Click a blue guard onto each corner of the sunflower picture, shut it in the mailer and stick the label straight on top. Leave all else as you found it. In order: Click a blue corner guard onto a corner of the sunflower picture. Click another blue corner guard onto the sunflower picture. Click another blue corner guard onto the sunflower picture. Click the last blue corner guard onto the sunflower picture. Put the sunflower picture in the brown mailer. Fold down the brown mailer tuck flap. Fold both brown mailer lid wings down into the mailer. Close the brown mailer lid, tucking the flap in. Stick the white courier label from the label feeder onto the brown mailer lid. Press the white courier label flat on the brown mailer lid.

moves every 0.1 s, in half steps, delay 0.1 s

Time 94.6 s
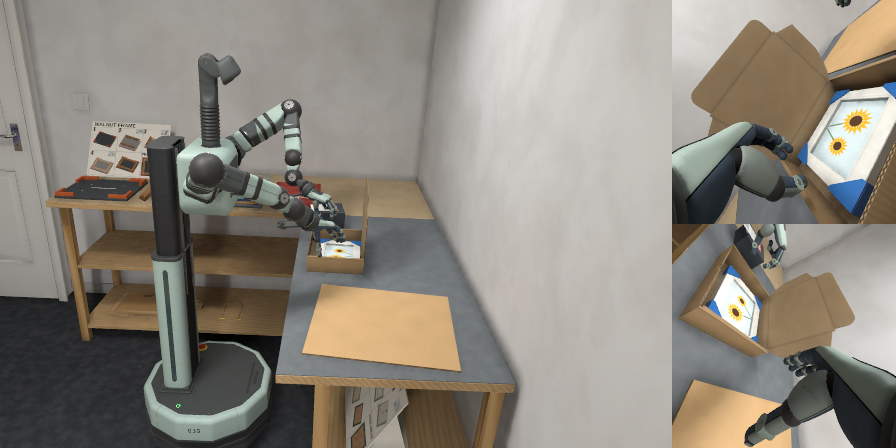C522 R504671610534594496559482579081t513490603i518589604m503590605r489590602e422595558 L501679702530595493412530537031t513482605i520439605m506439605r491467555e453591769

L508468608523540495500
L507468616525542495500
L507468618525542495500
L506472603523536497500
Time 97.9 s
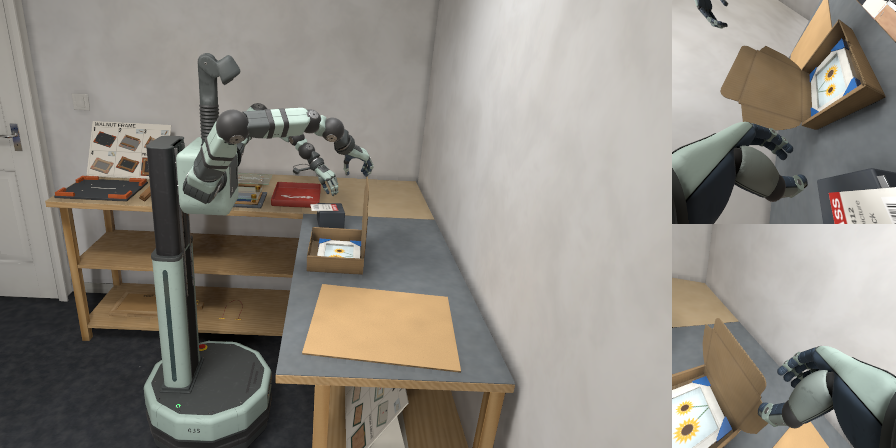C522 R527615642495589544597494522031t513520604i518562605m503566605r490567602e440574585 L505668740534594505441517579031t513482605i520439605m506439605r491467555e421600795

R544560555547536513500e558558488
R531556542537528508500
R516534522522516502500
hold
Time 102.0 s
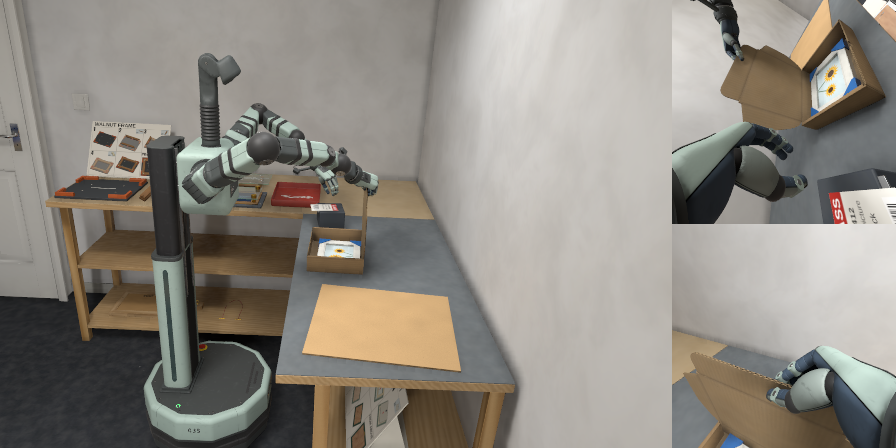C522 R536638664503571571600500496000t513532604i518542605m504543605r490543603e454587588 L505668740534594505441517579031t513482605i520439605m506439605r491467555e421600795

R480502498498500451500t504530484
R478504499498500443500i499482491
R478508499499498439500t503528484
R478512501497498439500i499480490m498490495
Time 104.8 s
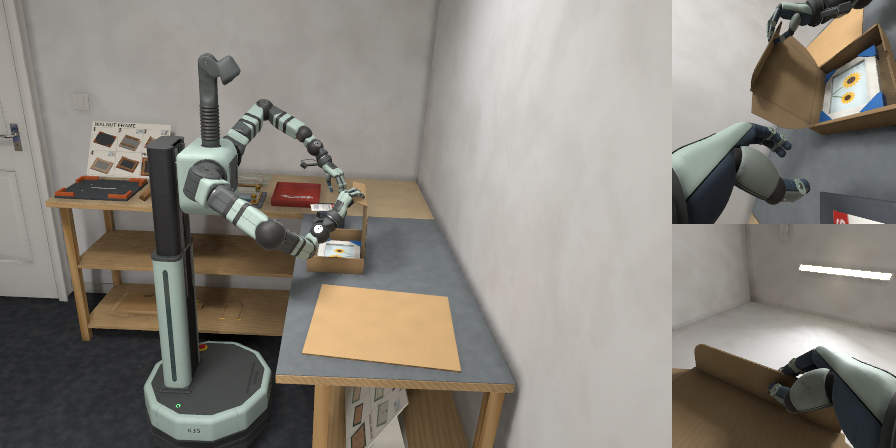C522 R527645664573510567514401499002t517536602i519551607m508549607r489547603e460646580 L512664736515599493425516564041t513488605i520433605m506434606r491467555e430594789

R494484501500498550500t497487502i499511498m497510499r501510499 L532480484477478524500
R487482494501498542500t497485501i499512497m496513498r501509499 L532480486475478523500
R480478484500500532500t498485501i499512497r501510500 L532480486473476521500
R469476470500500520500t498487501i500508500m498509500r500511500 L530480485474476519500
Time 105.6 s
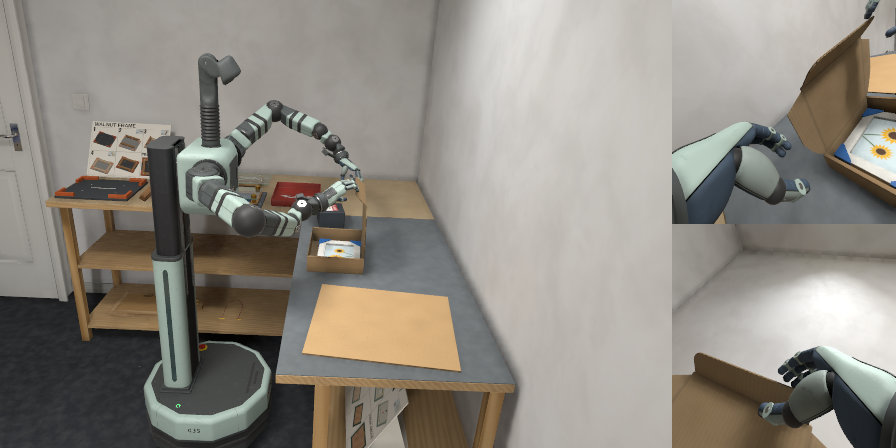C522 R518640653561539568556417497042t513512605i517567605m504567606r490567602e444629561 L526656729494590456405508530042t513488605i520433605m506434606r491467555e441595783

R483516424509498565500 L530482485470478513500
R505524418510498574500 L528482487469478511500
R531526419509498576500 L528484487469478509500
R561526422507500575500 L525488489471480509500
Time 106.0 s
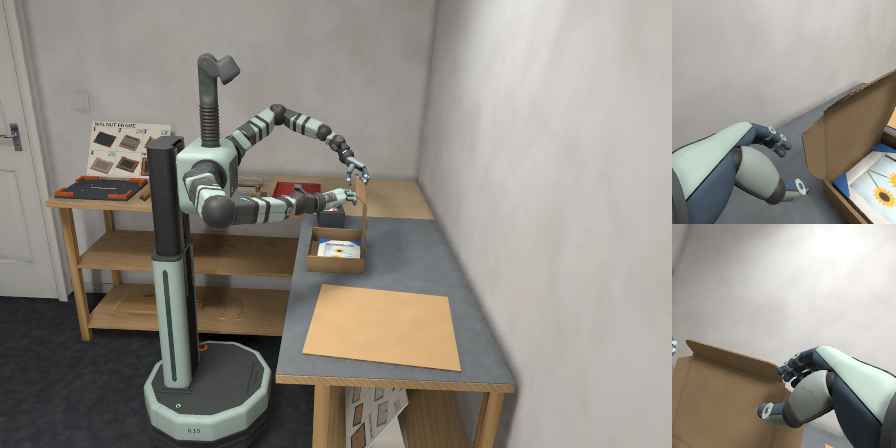C522 R518644637535559573588454494042t512512605i517567606m504567606r490567602e429620554 L532652725495577437401505513042t513488605i520433605m506434606r491467555e444599783

R579526428508500571500 L523490493475482507500
R575520440507500561500 L519490492479484506500
R560514454507500547500 L515488492481486504500
R529506475503500527500 L507492495488492503500
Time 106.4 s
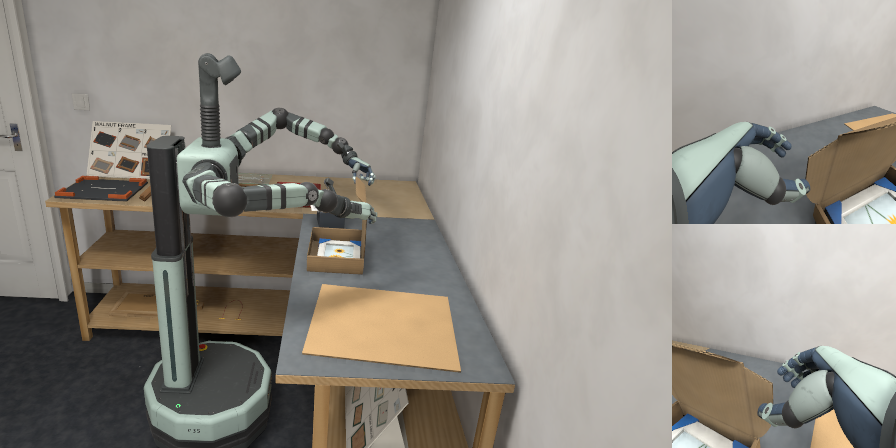C522 R533650624507564576600496494042t512512605i517567606m504567606r490567602e439613559 L537650722500566425400500501042t513488605i520433605m506434606r491467555e446602784

R507502491
hold
hold
hold
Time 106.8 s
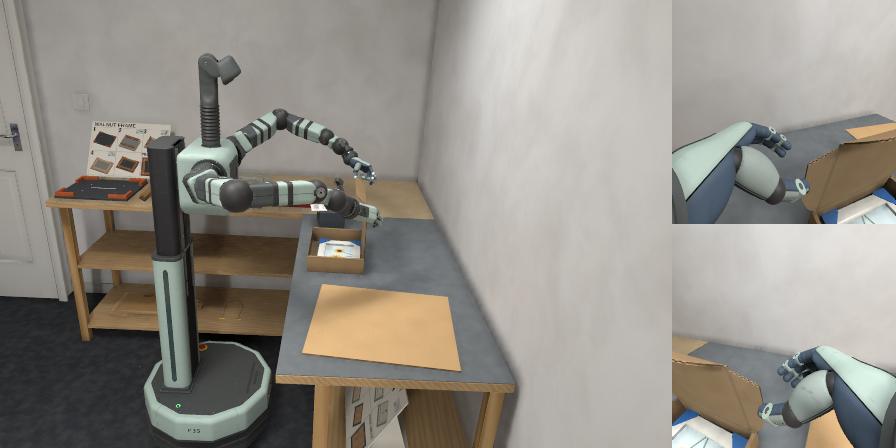C522 R533650623505564576600501494042t512512605i517567606m504567606r490567602e441612560 L537649722501564423400500499042t513488605i520433605m506434606r491467555e446603784

hold
hold
hold
hold
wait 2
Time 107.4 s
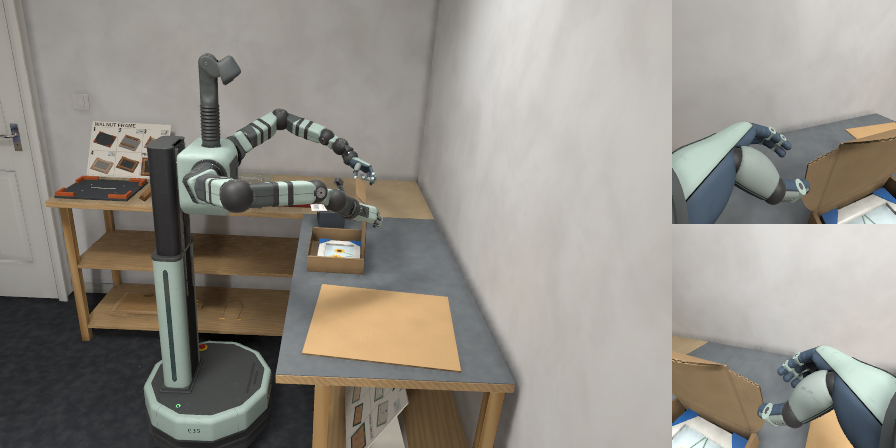C522 R534650623505564576600500494042t512512605i517567606m504567606r490567602e441612560 L537649722501564423400500499042t513488605i520433605m506434606r491467555e446603784

R498498502
hold
R496498502
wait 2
R500510518500498498500t500503500i500498500m500498500r500498500 L494512485500496500500t500497500i500502500m500502500
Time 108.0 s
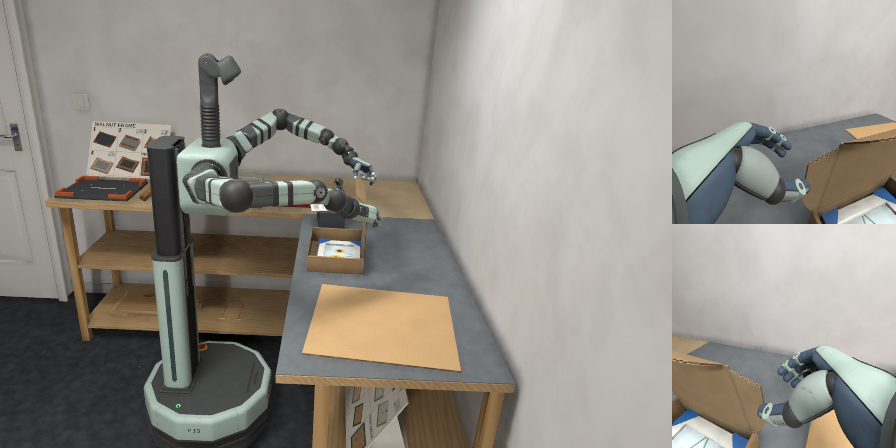C522 R533650623505564576600500494042t512512605i517567606m504567606r490567602e440612560 L537649722501564423400500499042t513488605i520433605m506434606r491467555e446603784

R502522534500496498500t500506500i500495500m500494500r500495500 L491526469500492500500t500494500i500505500m500506500
R501532540t500506500e525516513 L492532463
R502530538t500505500i500494500m500494500r500495500 L498530464500496498500t500495500i500505500m500506500
R500530538t500505500i500494500m500494500r500495500 L500528464t500496500i500505500m500506500e524516487
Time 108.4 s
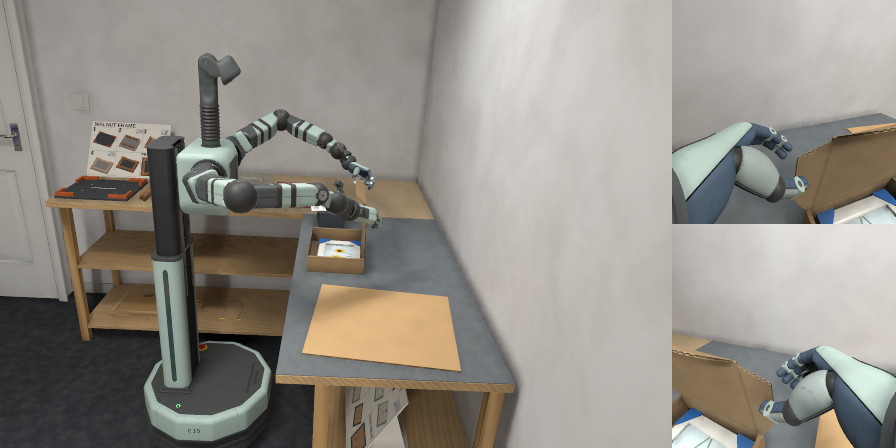C522 R534655630504564576600500495032t513517605i517562606m504562606r490563602e444615563 L537655716503564423400500496032t513483605i520438605m506439606r491467555e448604782

R498524534t500505500i500494500m500494500r500495500 L500524468t500496500m500506500
R498514520t500505500i500494500m500494500r500495500 L496516481t500496500i500504500m500506500
R497504508t500505500i500494500m500494500r500496500 L497504494t500496500i500504500m500506500
Rt500505500i500494500m500494500r500495500 L496498500500500500500t500495500i500504500m500506500
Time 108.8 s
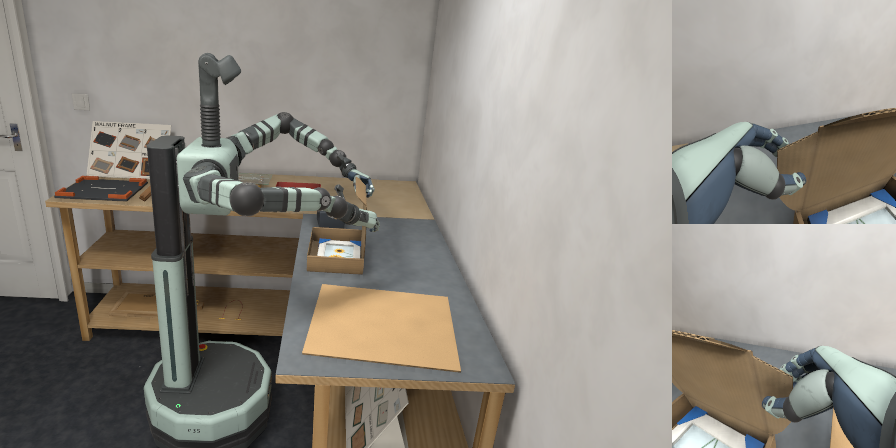C522 R534659635504564577600500495020t513522605i517555606m504555606r490557602e447616564 L537659711504564424400501495022t513478605i520443605m506446606r491467555e451606781

Rt500505500i500494500m500494500r500496500 Li500505500m500506500
Rt500506500i500494500m500494500r500496500 L498498500t500495500i500505500m500506500
Rt500506500i500494500m500494500r500495500 Lt500495500i500505500m500506500
Rt500506500i500493500m500494500 Lt500495500i500505500m500501499
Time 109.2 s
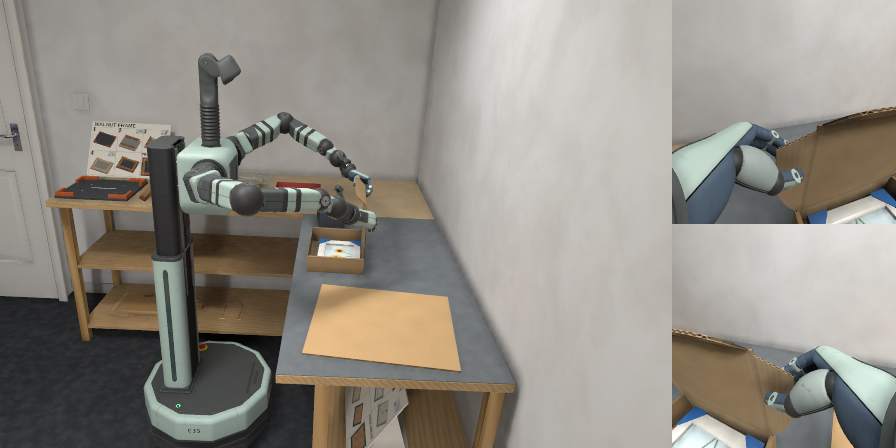C522 R534659635504564577600500495009t513527605i517549606m504549606r490553602e447616564 L537659711504564424400501495012t513474605i520447605m506451606r491467555e451606781

Rt500506499i500494499m500495499r500495500 Lt500495500i500505500
Rt500506499m500498499r500495500 Lt500495500i500505500
Rt501513495i500492497m500496497r500493500 Lt500495500i500505500
Rt503525488i499486493m500492495r500491500 Lt500497500i500505500
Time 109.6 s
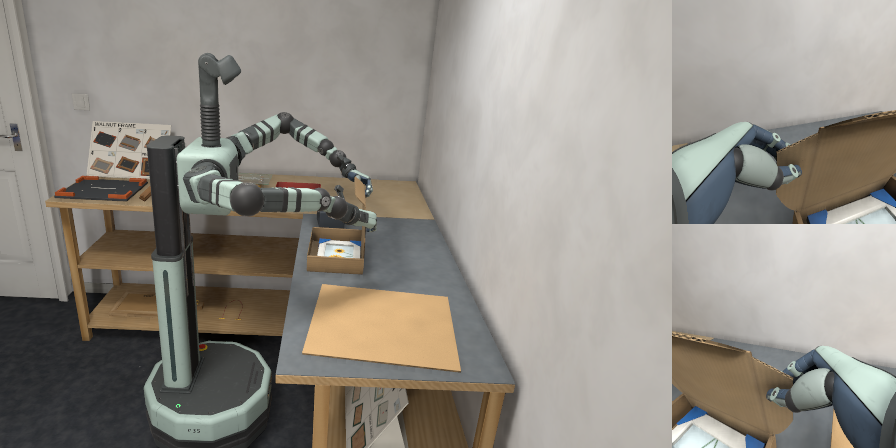C522 R534659635504564577600500495000t513532605i517544606m504545606r490547602e447616564 L537659711504564424400501495003t513468605i520454605m506453605r491467555e451606781

Rt505532482i498480490m500489494 Lt500491496i499504498m499504498
Ri498481490r501494497 Lt502479490i497509495m499510495r500500498
Rt504532482r502493496 Lt504469482i496514492m499515492
Li496515492r500500497
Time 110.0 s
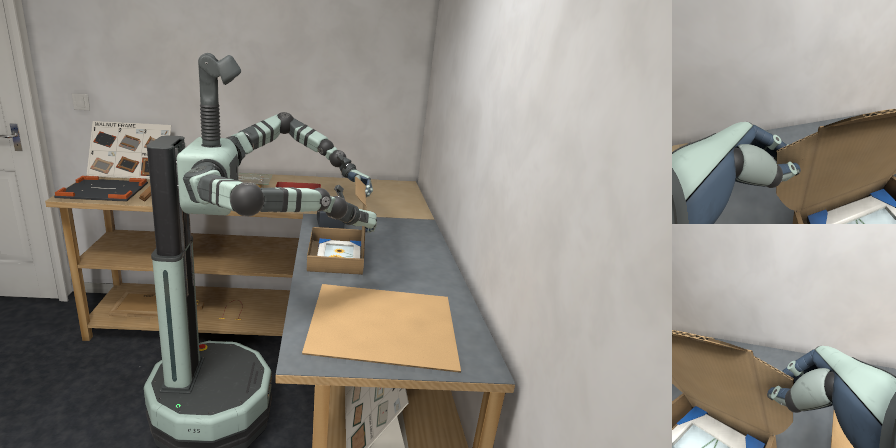C522 R534659636504564577600500496000t513533604i518543605m501543605r489543603e447616564 L537659711504564424400501495000t513465604i519455605m505454604r491466554e451606781

R496498498500502500500r501495498 L496498502500496500500i497516492m499514492
R492498499500516500500 L492498501500480500500r500500498
R488498501500534500500 L486498498500462500500r500500498
R482498502500546500500 L480498496500448500500r500500498
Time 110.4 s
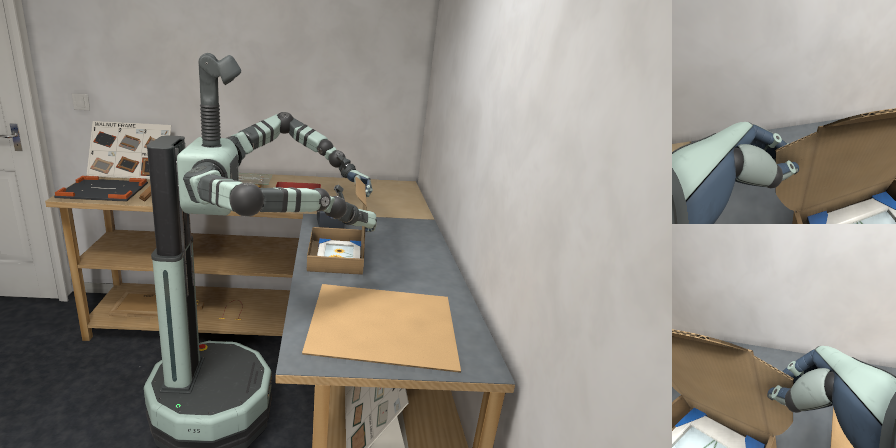C522 R534659636510564576599499488000t513533604i517543605m501543605r489543603e445616563 L537659710511564424401500486000t513464604i520455605m506454604r491466552e450604781

R479498504500554500500 L477500493500440502500
R481500506500556500500r501493496 L479500490498436502500r500499498
R483500508500556500500 L479502488500436502500t505473485m497517491r500499498
R485500510502556502500e552474552 L481502486500438500500
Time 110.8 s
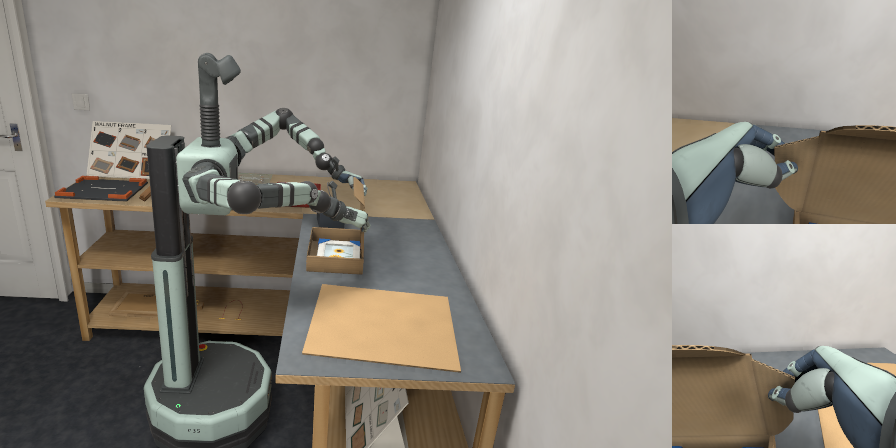C522 R531659636537564567588499452000t511533604i517542605m501544605r489546604e448612565 L534659710542564436416500445000t511463603i519456605m507452605r491466550e454597774

R486500513502554500500i499484492m503489494r502490495 L484502482500440500500t507475486m497519489r500499498
R488500515502548500500 L486502480500446500500
R490498515500542500500 L488502481500450502500e544476358
R495496511500530500500e545466582 L492502485500466500500m498521487r500499499e524482394
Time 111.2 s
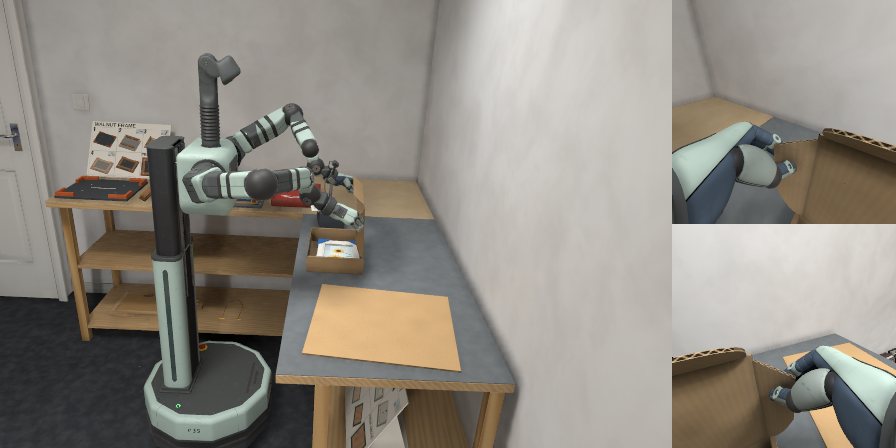C522 R529660637559564550565500424000t511533604i517542605m501544605r489546603e460606581 L532659709564564458445501416000t510462603i519456605m506451606r491465547e464591748

L495502489500484500500
L495502493
hold
hold
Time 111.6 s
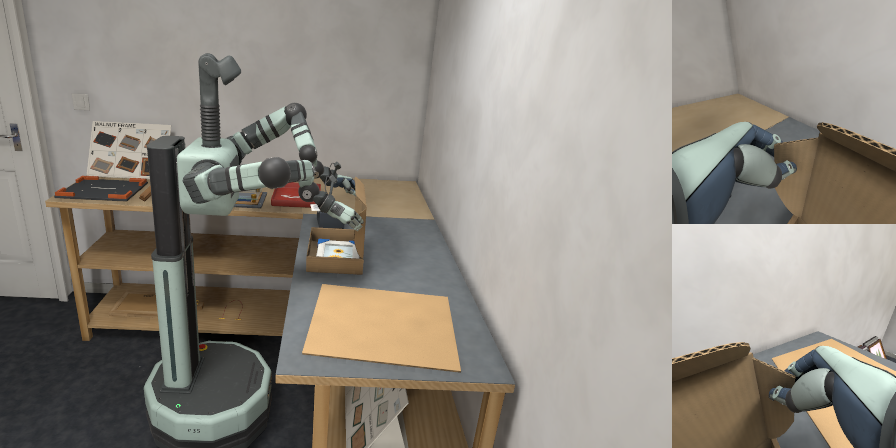C522 R529659637563564544558499418000t511534604i517543605m501544605r489545603e463603586 L531659708569564466455501411000t511462603i519456605m505451606r491464547e465589742

R500498504502492502500t505527486i500485492r502493497 L498502498500510502500t507479489i497513494m499518490e495494511
R502498500502482502500t502512495i500493497m502496498r501497499 L502502500500522502500t503491497i499506498m500508497e484488532
R502500498500472502500t500499500i501500500m500501500r500501500 L502502502500532502500t500501500i501500500m500500501
R504500496500468500500i500501500 L504504504500538502500i503500500m500499500
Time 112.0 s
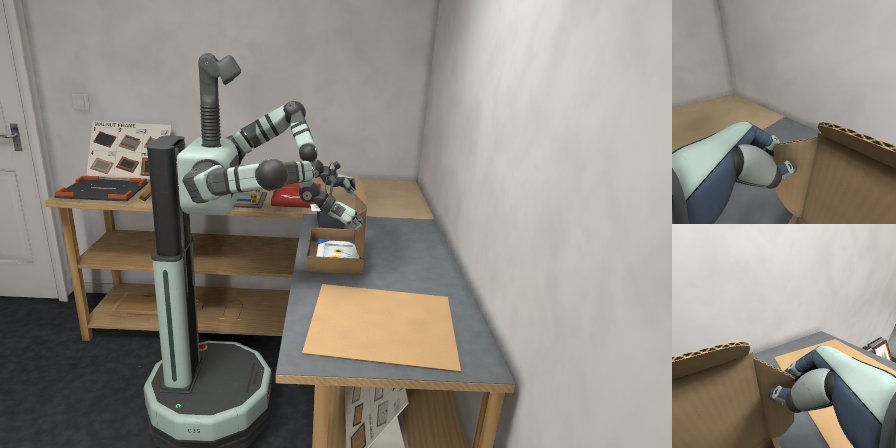C522 R530659637559564549564500423000t511533604i516543605m501544605r489545603e458606578 L532659708565564459446501416000t510463603i517454605m505451606r491464547e462587749

R506500497500466500500t500499500m499501500r500501500 L507502507498542500500i501500499
R506498497500466500500i499500500r500501500 L509502507498542500500t500501500i500500499m500500499
R505496493500466500500t500498500i500502500m500502500r500502500 L509500509500542500500t501503500i500499499m500499499
R501492488500468500500t501494500i500508500m500507499r500503499 L507498509500542500500t501508500i500494500m500495499r500501502
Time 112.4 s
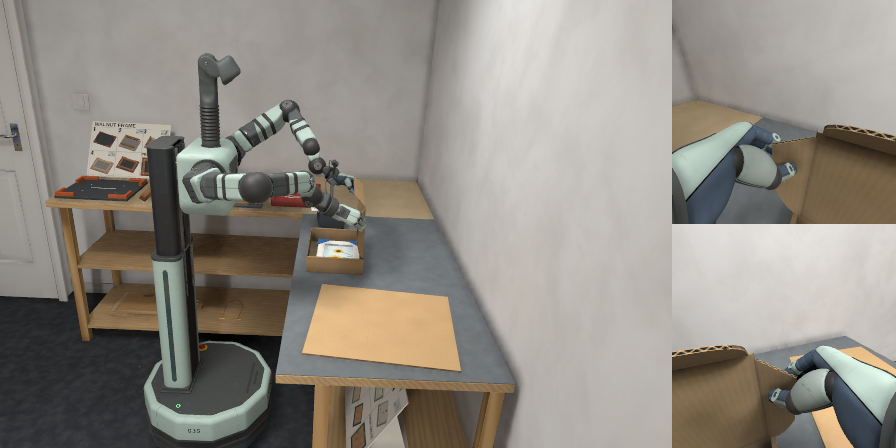C522 R531659636545564562581500441002t511531604i516545606m500546606r489547603e449611567 L533659709550564442424500435001t510465603i520453605m505449606r491464547e455592768

R496484481500474500500t501491500i501511500m500509499r500509499 L505494513500540498500t502514501i500490500m500492499r500501504
R491478477500482498500t501490500i501511500m501509500r500512500 L502490516500536498500t502517501i500488501m500490500r500501505
R485472470498490498500t501489500i501511500m502510500r501512500 L495480524500528500500t501515501i500488501m500490500r500501505
R484470466496494500500t501489500i501510500m502509500r500507500 L488472531500518500500t501513501i500488501m500489500r500501504
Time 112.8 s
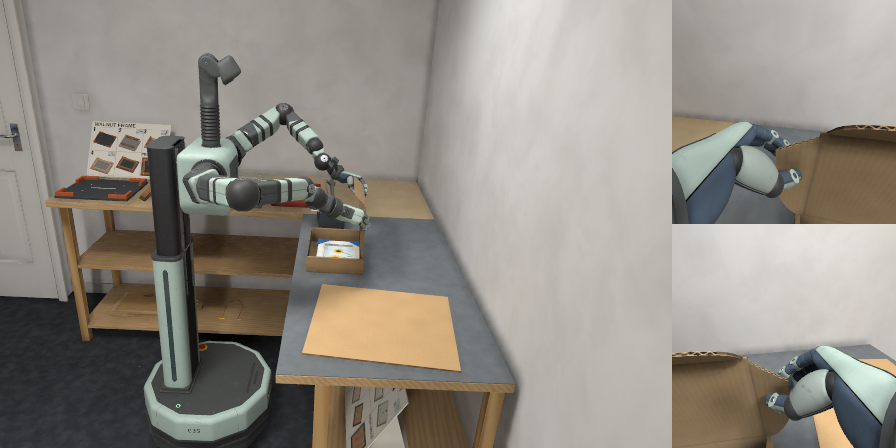C522 R530656633535564568589499455021t512522604i517556606m501556605r489557603e441612561 L534658711533564431410501457025t512479604i519443605m505440605r491465551e448596778

R493474471484490496500t501488500i500511500m502512500r501509499 L486466537504510498500t500511501i500488500m500489500r500501504
R504482480473482491500t500490500i500510500m501511500r500510499 L488468537511510495500m500493500
R515494490459476487500 L503478527527518489500t500504500m500497500
R523500497452470482500 L519492514542526483500
